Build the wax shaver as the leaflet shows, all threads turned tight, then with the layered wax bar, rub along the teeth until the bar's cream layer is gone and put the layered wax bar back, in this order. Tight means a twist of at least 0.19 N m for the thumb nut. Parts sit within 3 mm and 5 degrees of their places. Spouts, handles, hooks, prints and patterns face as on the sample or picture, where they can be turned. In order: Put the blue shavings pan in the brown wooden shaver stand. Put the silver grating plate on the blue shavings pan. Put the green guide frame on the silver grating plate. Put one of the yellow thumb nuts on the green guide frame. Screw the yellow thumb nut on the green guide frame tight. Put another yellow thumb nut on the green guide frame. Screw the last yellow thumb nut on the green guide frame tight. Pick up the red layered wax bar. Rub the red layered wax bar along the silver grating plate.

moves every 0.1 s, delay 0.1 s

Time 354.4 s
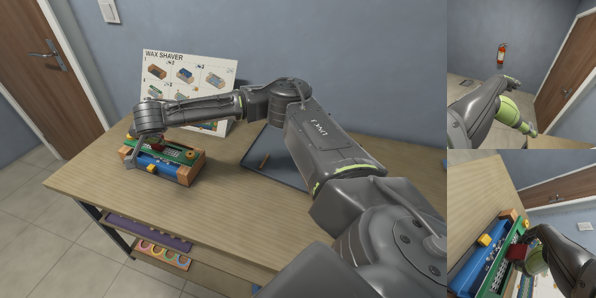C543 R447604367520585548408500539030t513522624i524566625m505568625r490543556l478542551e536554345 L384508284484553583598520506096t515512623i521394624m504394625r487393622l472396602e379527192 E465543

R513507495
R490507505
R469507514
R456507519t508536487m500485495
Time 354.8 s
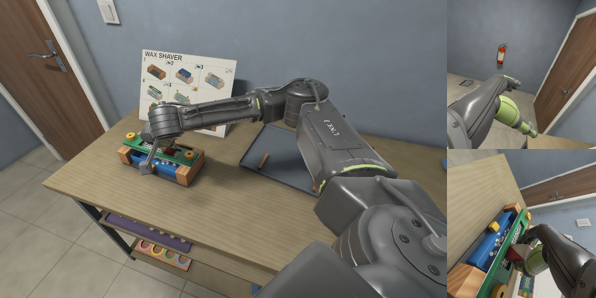C543 R452604365520585548408500539030t513522624i524566625m505567625r490543556l478542551e540555346 L383507284484553583598520507096t515512623i521394624m504394625r487393622l472396602e378527192 E465543

R458507518
R469507513
R491507504
R515507494
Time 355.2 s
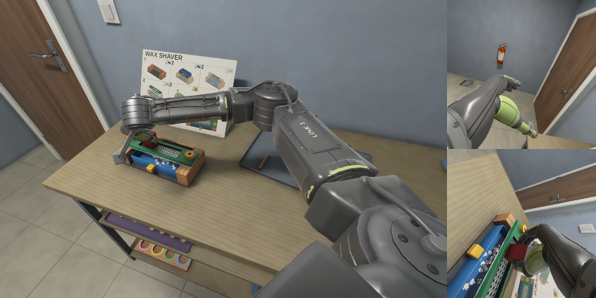C543 R436604372521585548408501539030t514522624i524566625m506567625r490543556l478542551e525556344 L383508284484553583598520507096t515512623i521394624m504394625r487393622l472396602e379527192 E465543

R536507486
R549507481
R546507482
R536507486
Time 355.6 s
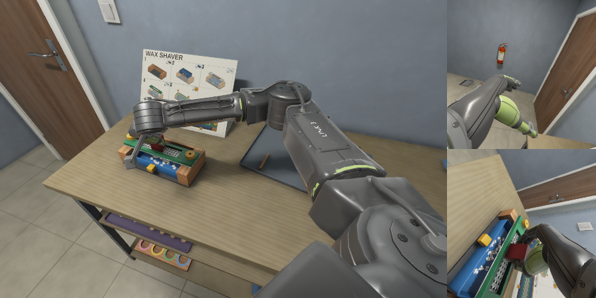C543 R447604367520585548408499539030t514522624i524567625m506568625r490543556l478542551e536556345 L384508284484553583598520506096t515512623i521394624m504394625r487393622l472396602e379527192 E465543

R513507495t508536487
R490507505
R470507514
R456508519
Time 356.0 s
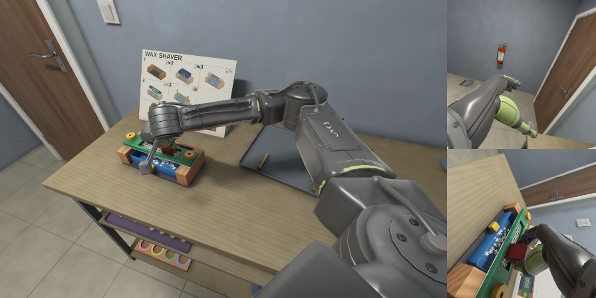C543 R452604365520585548408500539030t514522624i524566625m506567625r490543556l478542551e540557346 L383507284484553583598520507096t515512623i521394624m504394625r487393622l472396602e378527192 E465543

R458507518
R469507513
R492507504
R515507494
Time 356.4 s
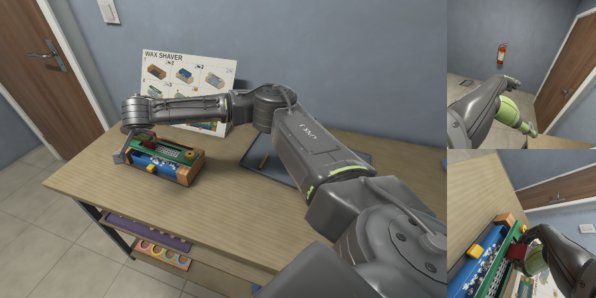C543 R436604372521585548408501539030t514522624i524566625m506567625r490543556l478542551e525557344 L383508284484553583598520507096t515512623i521394624m504394625r487393622l472396602e379527192 E465543

R536507487
R549507481
R547507482
R535507486
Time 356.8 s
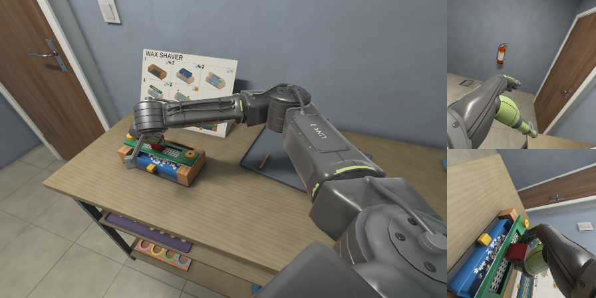C543 R447604367520585548408500539030t515522624i524567625m506567625r490543556l478542551e537558345 L384508284484553583598520506096t515512623i521394624m504394625r487393622l472396602e379527192 E465543

R513507495
R490507505
R469507514
R456507519
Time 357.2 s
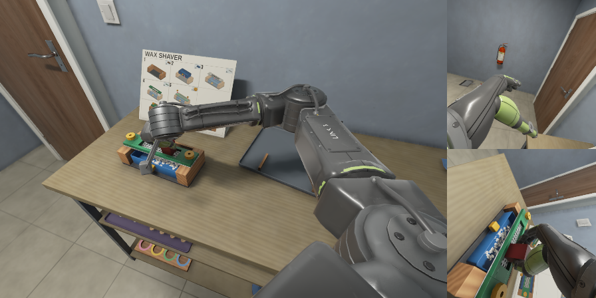C543 R452604365520585548408500539030t514522624i524567625m506567625r490543556l478542551e540558346 L383507284484553583598520507096t515512623i521394624m504394625r487393622l472396602e378527192 E465543

R458507518
R468507513
R492507504
R515507495
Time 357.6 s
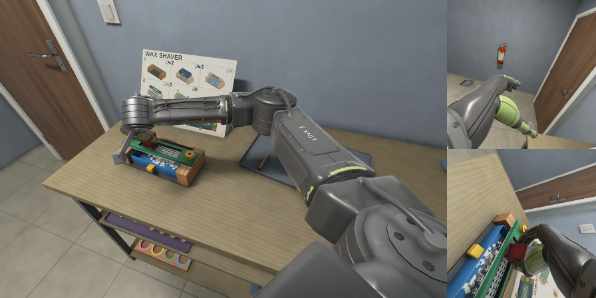C543 R436604371521585548408501539030t515522624i524567625m506567625r490543556l478542551e525559343 L383508284484553583598520507096t515512623i521394624m504394625r487393622l472396602e379527192 E465543

R536507487
R549506481
R547506482
R536507486
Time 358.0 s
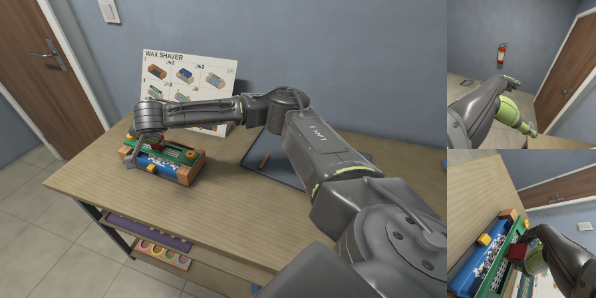C543 R447604367520585548408500539030t515522624i524567625m506567625r490543556l478542551e537560345 L384508284484553583598520506096t515512623i521394624m504394625r487393622l472396602e379527192 E465543

R513507495
R490507504
R469507513
R456507519
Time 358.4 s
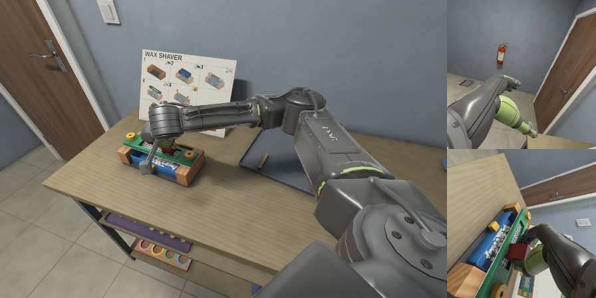C543 R452604365520585548408500539030t515522624i524567625m506567625r490543556l478542551e540560345 L383507284484553583598520507096t515512623i521394624m504394625r487393622l472396602e378527192 E465543

R458507518
R468506514
R483506507
R494506502
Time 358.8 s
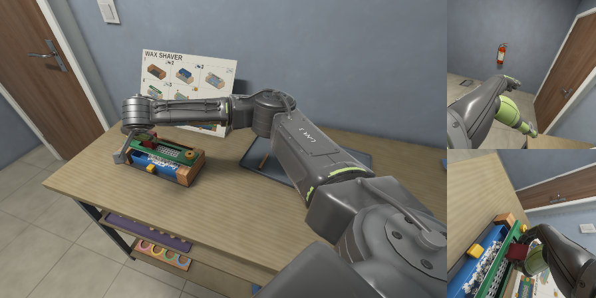C543 R436604372521586547408501539030t514522624i524566625m506567625r490543556l478542551e525561343 L383508284484553583598520507096t515512623i521394624m504394625r487393622l472396602e379527192 E465543

Rt509536486i497482494
hold
hold
hold
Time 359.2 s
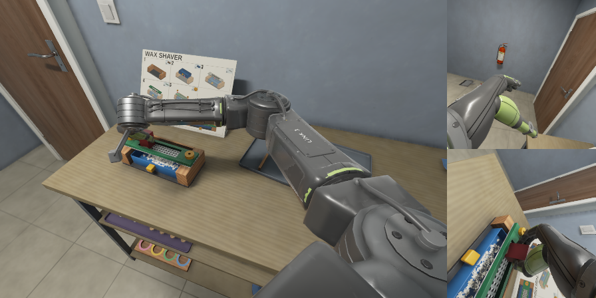C543 R434604372521586548408500539030t515522624i523567625m506567625r490543556l478542551e523561343 L384507284484553583598520507096t515512623i521394624m504394625r487393622l472396602e378527192 E465543

hold
hold
R505506497
R514506493
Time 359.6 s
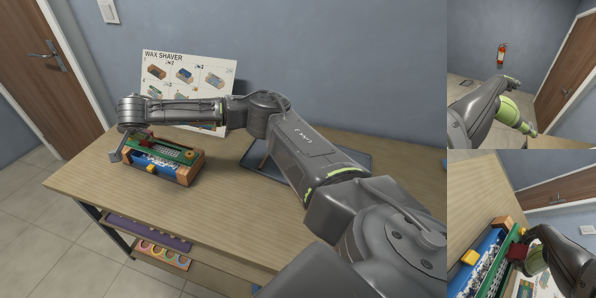C543 R434604372520586548408500539030t515522624i523567625m506567625r490543556l478542551e523561343 L384508284484553583598520507096t515512623i521394624m504394625r487393622l472396602e379527192 E465543

R528506487499500499500
R543507481t506535487
R549507479
R542506483
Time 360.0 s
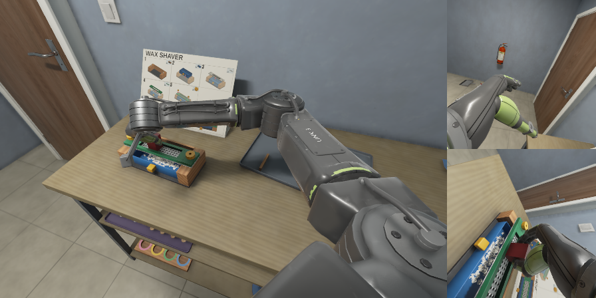C543 R447604367520585548408500539030t516523624i523568625m506568625r490543556l478542551e539562345 L384508284484553583598520506096t515512623i521394624m504394625r487393622l472396602e379527192 E465543

R525506489
R500506499
R478507508
R461506515
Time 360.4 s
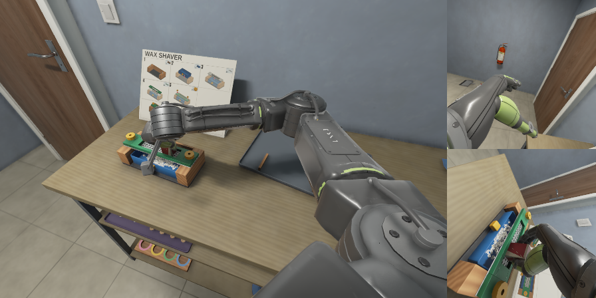C543 R454604364520586548408500539030t516523624i523568625m506568625r490543556l478542551e542562345 L383507284484553583598520507096t515512623i521394624m504394625r487393622l472396602e378527192 E465543

R455507518
R462507515
R474507510
R488507504
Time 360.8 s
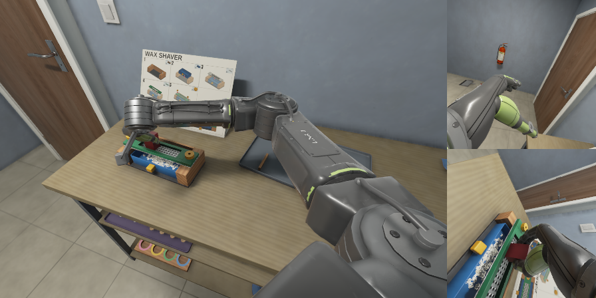C543 R437605371521586547408501539030t514523624i523567625m506568625r490543556l478542551e526562343 L383508284484553583598520507096t515512623i521394624m504394625r487393622l472396602e379527192 E465543

hold
hold
hold
hold
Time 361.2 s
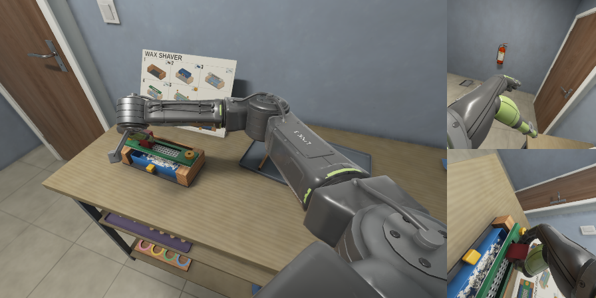C543 R434605372521585547408501539030t514523624i523567625m506568625r490543556l478542551e523562343 L384507284484553583598520507096t515512623i521394624m504394625r487393622l472396602e378527192 E465543

hold
hold
hold
R507506496
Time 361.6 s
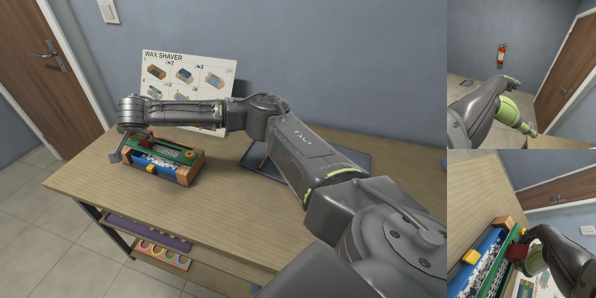C543 R434605372521585548408501539030t513523624i523567625m506568625r490543556l478542551e523562343 L383507284484553583598520507096t515512623i521394624m504394625r487393622l472396602e378527192 E465543

R518506492500499500500
R533507486
R547507480
R547507480t506535487m500484493
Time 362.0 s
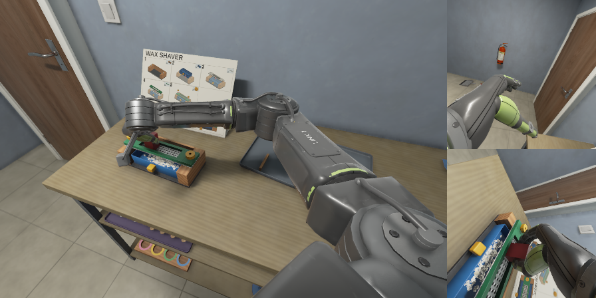C543 R441604369520585549407500538030t516523624i523568625m505568625r490543556l478542551e531563344 L384508284484553583598520506096t515512623i521394624m504394625r487393622l472396602e379527192 E465543

R537507484
R515507493
R490502505
R469503513
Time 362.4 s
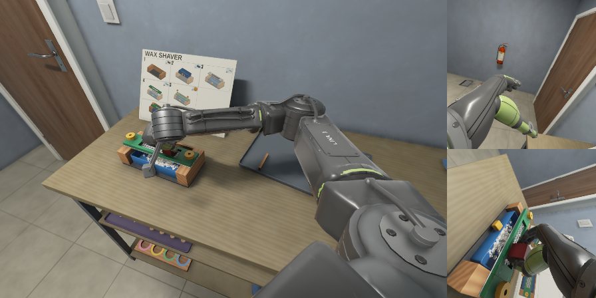C543 R454606363520585548407500538030t517523624i523568625m506567625r490543556l478542551e543564345 L384507284484553583598520506096t515512623i521394624m504394625r487393622l472396602e378527192 E465543

R456504518t503535487
R458505517
R467505514
R481505508
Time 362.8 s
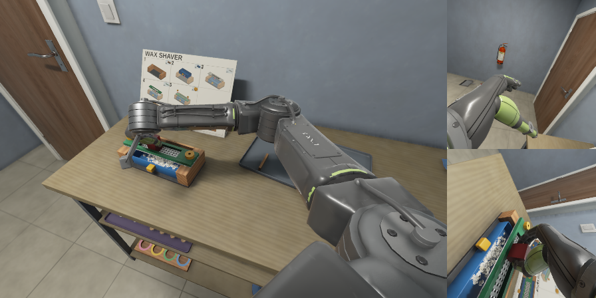C543 R439606370521585548408501538030t516522624i523567625m506567625r490543556l478542551e528565343 L383508284484553583598520507096t515512623i521394624m504394625r487393622l472396602e379527192 E465543

R494505503
hold
hold
hold
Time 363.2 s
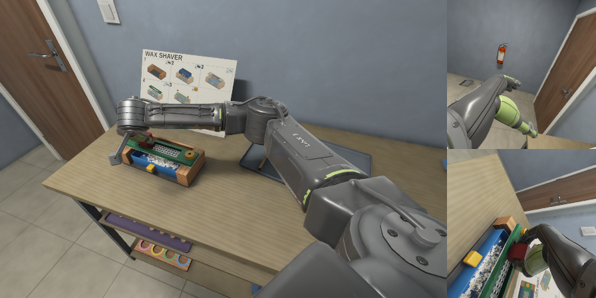C543 R434606372520585548408501538030t515522624i523567625m506567625r490543556l478542551e523565342 L384508284484553583598520507096t515512623i521394624m504394625r487393622l472396602e379527192 E465543

hold
hold
hold
hold
